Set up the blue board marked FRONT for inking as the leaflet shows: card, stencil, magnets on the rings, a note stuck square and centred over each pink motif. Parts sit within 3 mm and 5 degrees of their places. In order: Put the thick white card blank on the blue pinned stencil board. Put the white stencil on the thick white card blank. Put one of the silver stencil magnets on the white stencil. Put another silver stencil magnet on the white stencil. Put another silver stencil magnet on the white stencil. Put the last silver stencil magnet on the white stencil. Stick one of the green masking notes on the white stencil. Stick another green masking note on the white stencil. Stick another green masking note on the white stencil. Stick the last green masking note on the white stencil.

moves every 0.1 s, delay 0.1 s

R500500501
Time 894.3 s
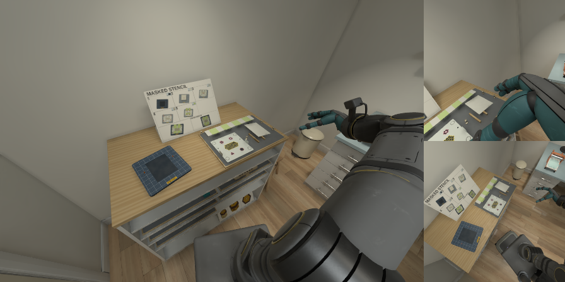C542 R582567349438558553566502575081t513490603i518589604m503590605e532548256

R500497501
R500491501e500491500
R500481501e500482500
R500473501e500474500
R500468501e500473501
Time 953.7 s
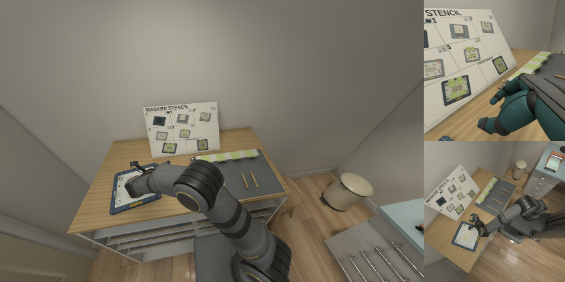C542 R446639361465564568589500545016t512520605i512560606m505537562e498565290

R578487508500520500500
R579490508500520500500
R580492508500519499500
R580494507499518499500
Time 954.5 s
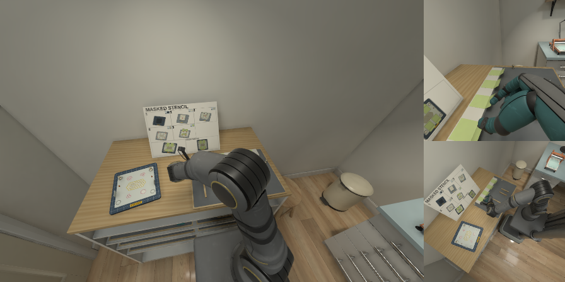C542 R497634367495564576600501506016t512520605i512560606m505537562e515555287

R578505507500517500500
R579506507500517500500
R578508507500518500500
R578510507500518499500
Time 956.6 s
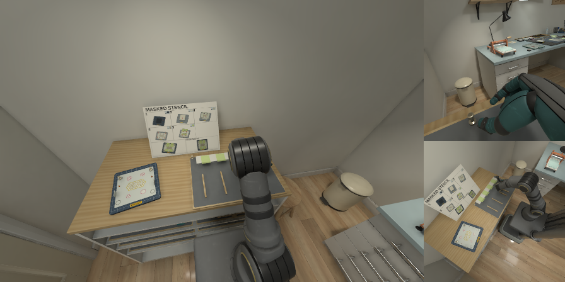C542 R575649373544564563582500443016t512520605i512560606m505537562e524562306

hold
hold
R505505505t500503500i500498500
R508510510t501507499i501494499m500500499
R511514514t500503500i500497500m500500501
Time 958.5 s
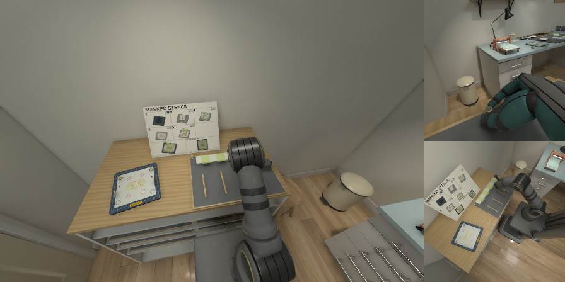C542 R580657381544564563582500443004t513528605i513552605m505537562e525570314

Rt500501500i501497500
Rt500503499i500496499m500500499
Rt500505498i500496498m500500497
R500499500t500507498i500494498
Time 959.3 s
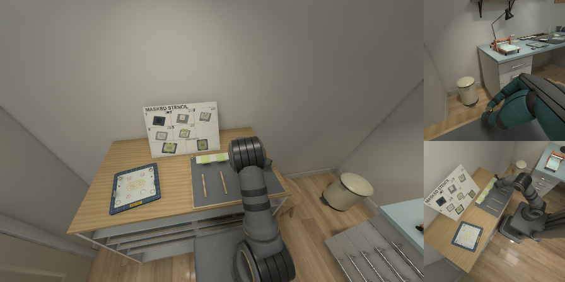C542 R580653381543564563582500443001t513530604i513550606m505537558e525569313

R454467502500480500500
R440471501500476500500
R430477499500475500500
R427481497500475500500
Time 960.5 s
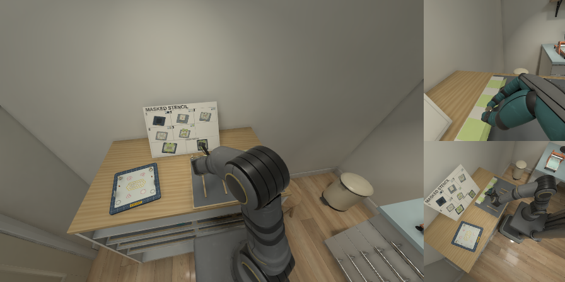C542 R508634373488564576599500516001t513530604i513550606m505537557e521552286

R428497477500483501500
R428497476500482500500t502505499m500500499
R429499474500482500500
R429500473499482500500
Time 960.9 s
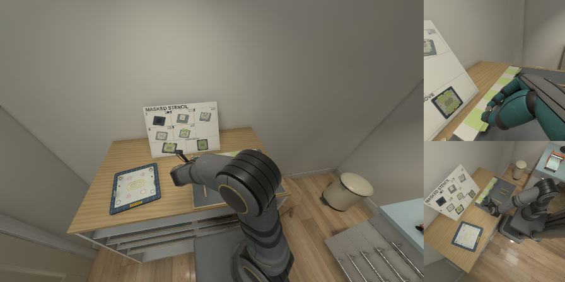C542 R482633364473564572593500536001t513529605i513550606m505537557e517553284

R430501471499481500500
R430502471500481500500e480506496
R430503470500480501500
R431504470500480501500
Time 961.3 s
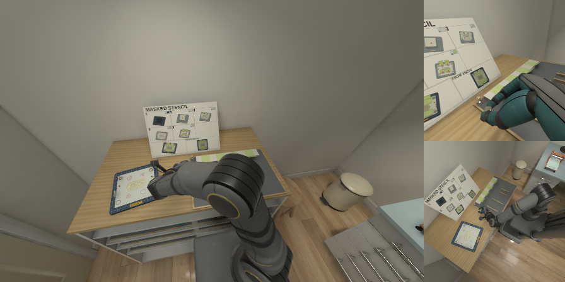C542 R460634355460564565585500553001t514529605i513550606m505537556e512555283

R432505470500479501500
R432507469500478500500
R432509469500477500500
R433512468500475500500
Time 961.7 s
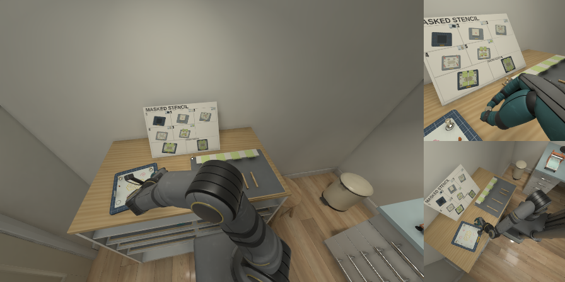C542 R433637342443565551567500575001t514529605i513550606m505537556e502560283

R434515469500473501500
R436518469500471501500
R439522470500470501500
R444526471500469501500
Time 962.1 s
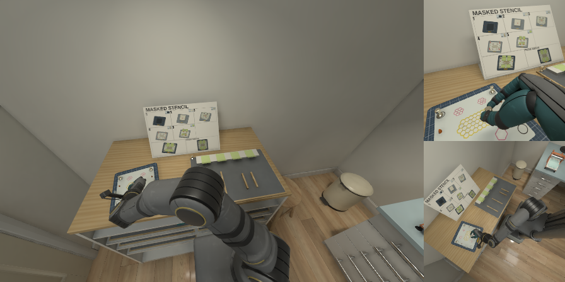C542 R412642332431564533543500590001t514529605i513550606m505537556e496564283

R455526476500471501500
R468523481499475500500t499506498
R483515490499484500500
R493507496
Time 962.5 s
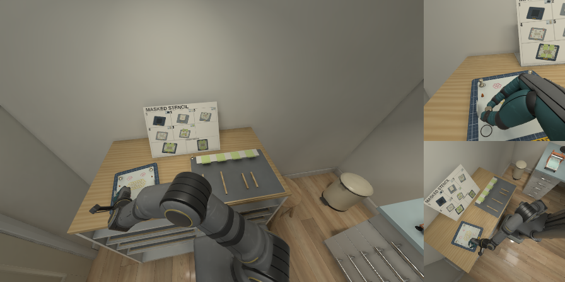C542 R397651323424565510513500599001t513530605i513550606m505537556e490571285

hold
hold
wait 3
R502499502
hold
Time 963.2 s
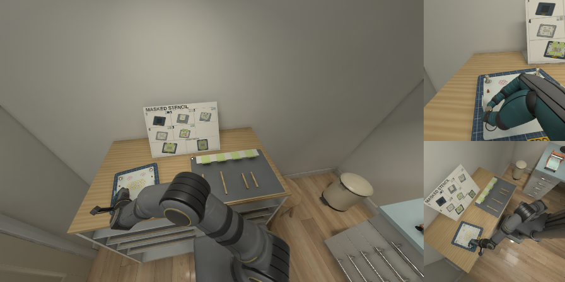C542 R396652322424564506509500600001t513530605i513550606m505537556e489572286

hold
Rt501505499i500494498
hold
hold
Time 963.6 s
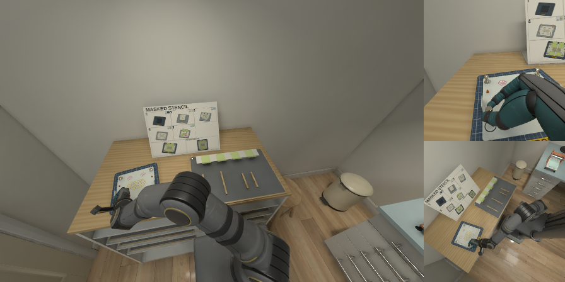C542 R396652322424564506509500600001t513529605i513550606m505537556e490572286

R501505500
R501510500
R500512500
R500509500
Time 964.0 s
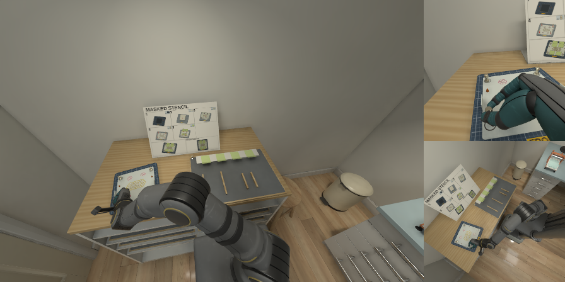C542 R396653322424564506509500600001t513529605i513549605m505537556e489572286

hold
R501502501
hold
R501500501
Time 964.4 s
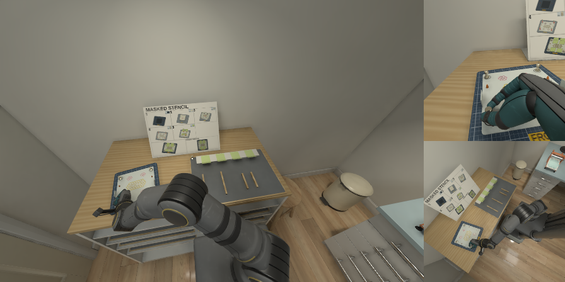C542 R396656322424564506509500600001t513529605i513549605m505537556e488574286

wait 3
R501499500
hold
hold
R501500500t500503499i500497499
Rt500501500i500499500
Rt500499500i500501500
Rt500498500i500502500
Rt500498500i500502500
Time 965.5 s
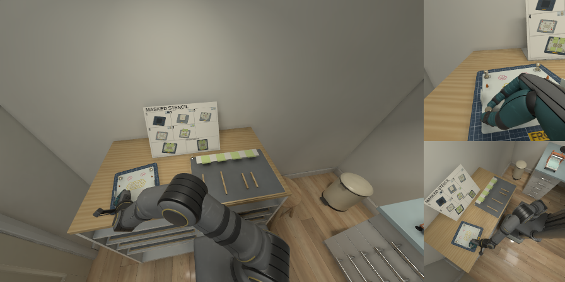C542 R396656322424564506509500600003t513528605i513551606m505537556e488574286

Rt500497500i499503500
Rt500492500i499508500m500500502
Ri500506500m500500504
Rm500500504
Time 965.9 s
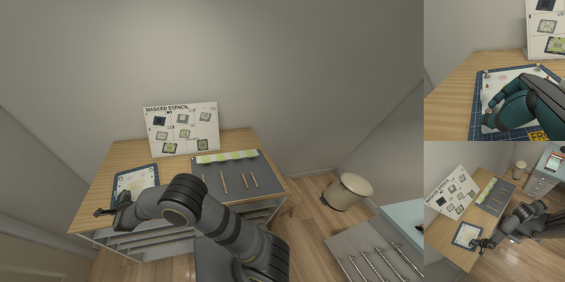C542 R396656322424564506509500600009t513524605i513554606m505537557e488574286

Rt500499500m500499503
Rm500500502
hold
hold
Rt500500499m500500501
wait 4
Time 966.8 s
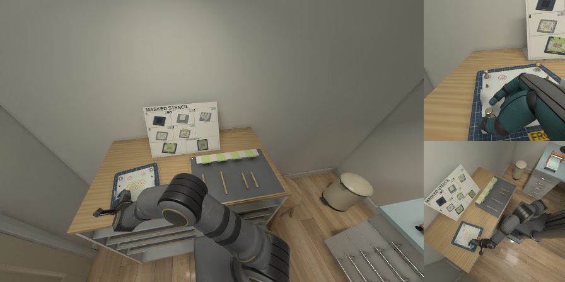C542 R396656322424564506509500600015t513520604i513558606m506536562e488574286

hold
R501498501
R502495500
R505491500
R514483499
R530472498
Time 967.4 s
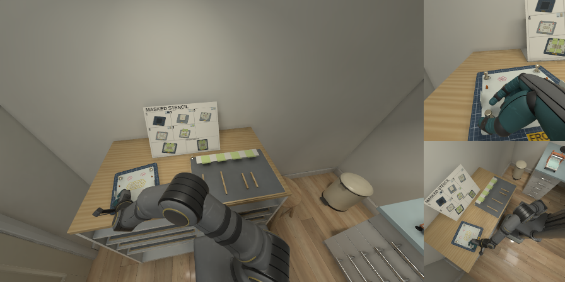C542 R397653322424564506509500600015t513520604i513558606m506536562e490572286

R534470498
R525479498
hold
hold
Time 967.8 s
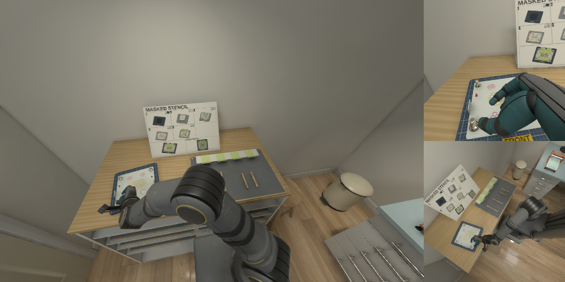C542 R406646321424564506509500600015t513520604i513558606m506536562e497564284

hold
hold
R502499502
R505499509501502500500
R510497521501507500500
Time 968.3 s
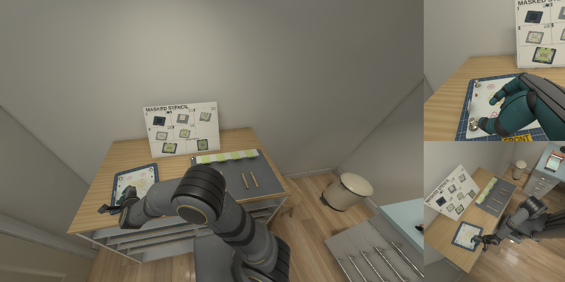C542 R406646321424564506509500600015t513520604i513558606m506536562e497564284

R518496536502513500500e505501513
R528494551501518499500e509502522
R540494563501523498500e515503530
R552493571500528496500e520503533
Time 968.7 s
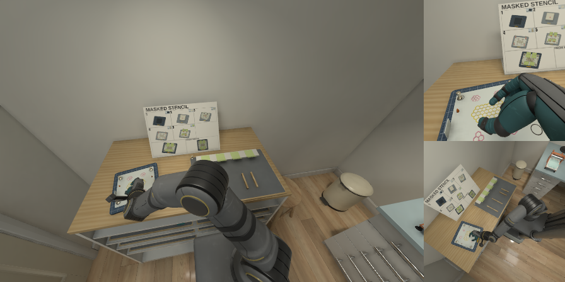C542 R412645334426565519524499597015t513520604i513558606m506536562e499564287

R564492574499532494500e524503534
R574492573497534493500e529503534
R582492567495534492500e533503533
R586493558492533492500e536503530
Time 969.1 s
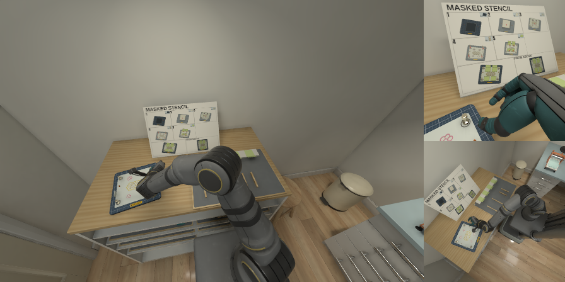C542 R438642363445571545561497579015t513520604i513558606m506536562e510565301

R585492547490531492500e537502525
R579492536489528493500e536502520
R570493525489524494500e532502515
R557494517490519495500e527502511
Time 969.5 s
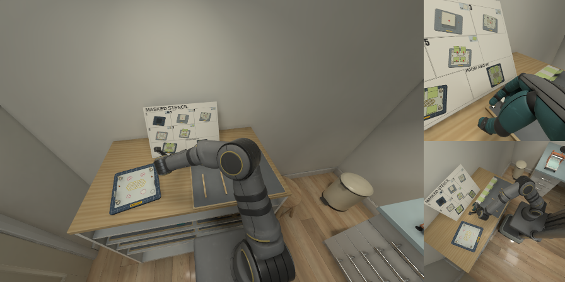C542 R463640376466579551582499557015t513520604i513558606m506536562e519565307

R542496510492514497500e519502507
R525497505495508498500e512502504
R511498502498504499500
R503499501
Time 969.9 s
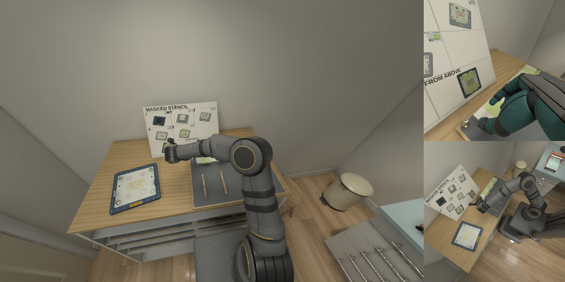C542 R477639379477585548590500543015t513520604i513558606m506536562e527565310

hold
hold
hold
R499508503t500503500i500497499
R498517506t500502500i500495499
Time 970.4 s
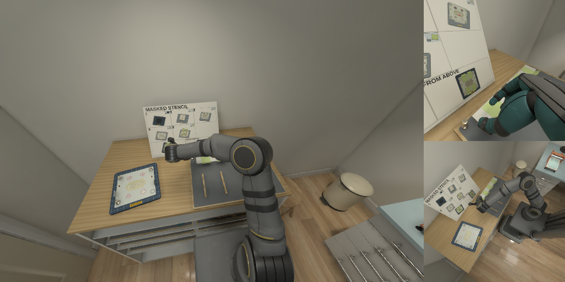C542 R477639379478585548591500542015t513520604i513558606m506536562e527566311

R496525510t500504500i500494499m500500498
R496527511t500499500i500501500m499500500
R496528511t500503500i500498500m500500499
R496527510t500501500i500501500m500500501
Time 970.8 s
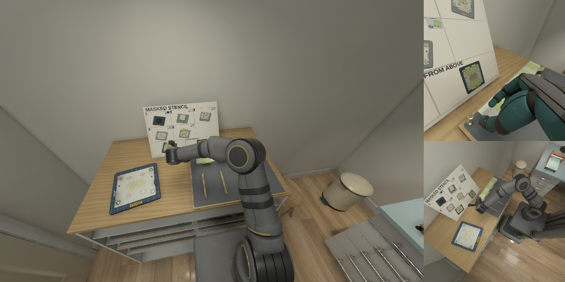C542 R476648383478585548591500542010t513523604i513555605m505536562e524572316

R495523511t500502500i500498500
R495518512t499500500i500501500
R496512512
R496508510t500499500
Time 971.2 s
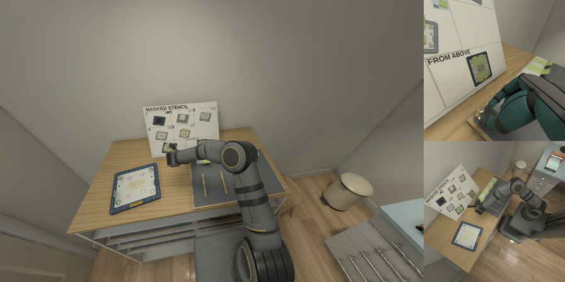C542 R474655387478585548591500542009t512524604i513554605m505536562e522577319

hold
R499502503
R501500501
hold
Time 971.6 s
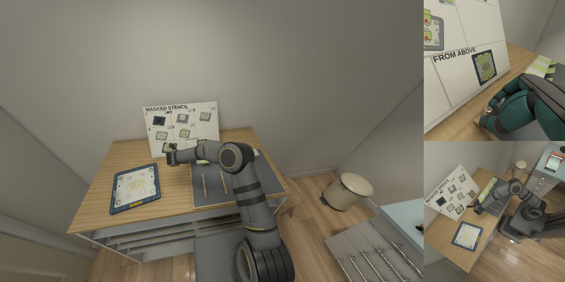C542 R473656388478585548591500542010t513523604i513555605m505536562e521579320

hold
Rt500504500i500497500
hold
Rt500504500i500497500
Rt500504500i500497500
Ri500497500
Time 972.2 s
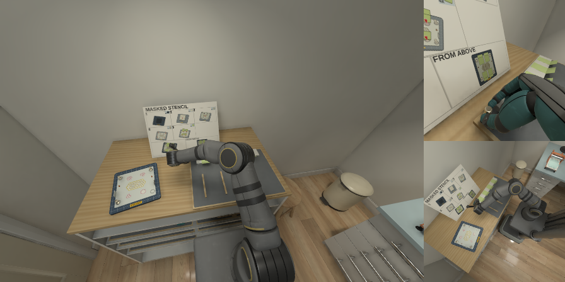C542 R473656388478585548591500542005t513527604i513552605m505536562e521579320

Rt500504500i500496500
Rt500501500i500499500
Rt500504499i500496499m500500498
R501495500m500500497
R501487500t500506498i501494498
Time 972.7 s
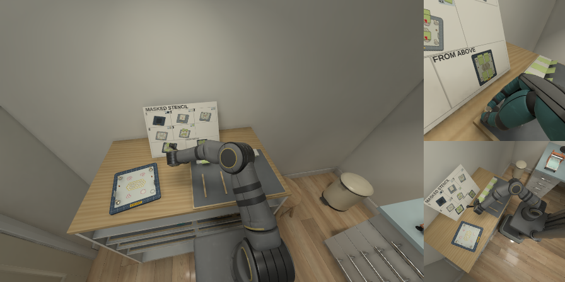C542 R473656388478585548591500542002t513529605i513550605m505536562e521579320

R496477495500498500500m500500497
R488468484500494500500
R475467469500489500500i501495499m500500498
R464472455500486500500
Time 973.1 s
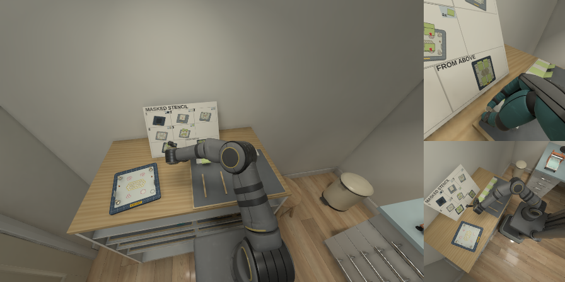C542 R472650386477585548590500544001t512529604i513550605m505537558e522575318

R456481445500484500500
R452490441500484500500
R452497439500485500500e484495489
R452503440499485500500
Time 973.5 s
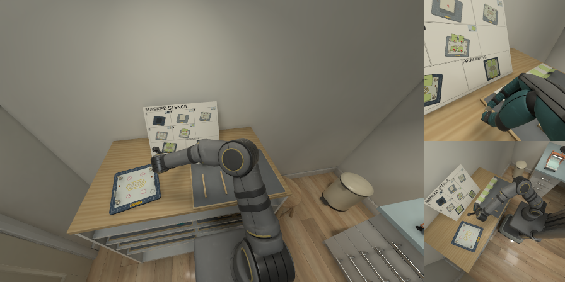C542 R458642369469585543580500560001t512530604i513550606m505537557e519568311

R452508440499485500500
R453514442499484500500
R458519447500485500500
R465522456500486501500
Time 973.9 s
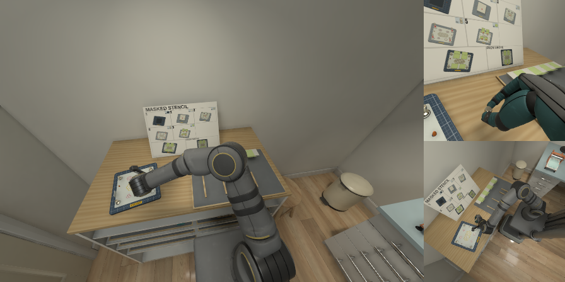C542 R441645348462585536568500573001t512530604i513550606m505537557e512569309

R476519470500489501500t501504499m500500499
R488512484
hold
hold
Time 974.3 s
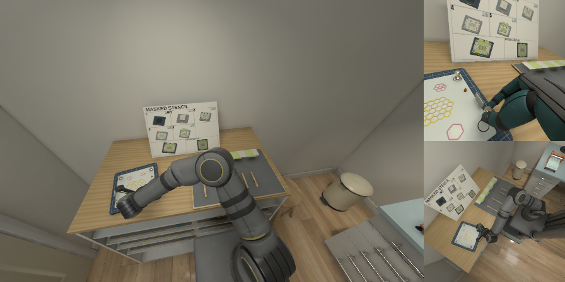C542 R431651336457585531558500582001t513529604i513550606m505537557e505573308

hold
R501504501
R501509501
R502511501
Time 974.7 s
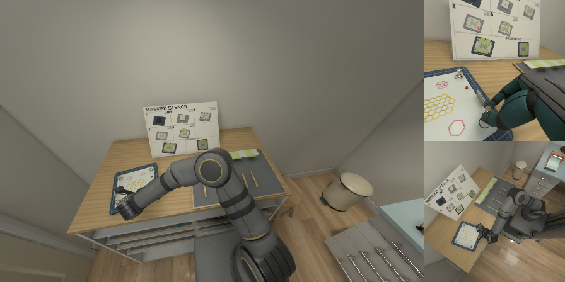C542 R431652336457585531557500582001t513529604i513550606m505537556e505573308

R502508500
R502504500
R501502500
hold
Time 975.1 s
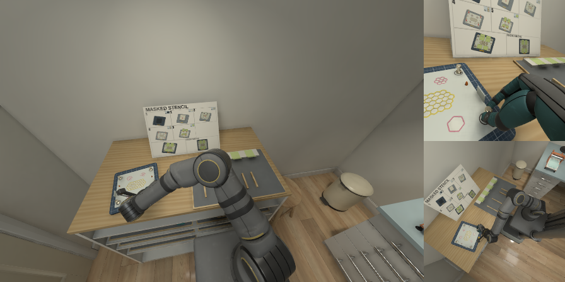C542 R431655335457585531557500582001t513529604i513550606m505537556e504575308

hold
hold
Rt501504499i500496499
Rt500501500i500499500
Rt500499500i500501500
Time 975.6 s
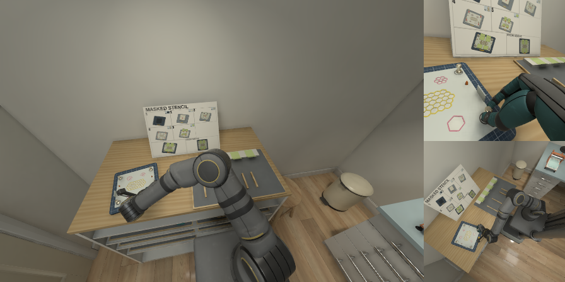C542 R431655335457585531557500582001t513529604i513550606m505537556e503575308

Rt500499500i500501500
Rt500498500i500502500
Rt500497500i500503500
Rt500494500i500506500m500500501
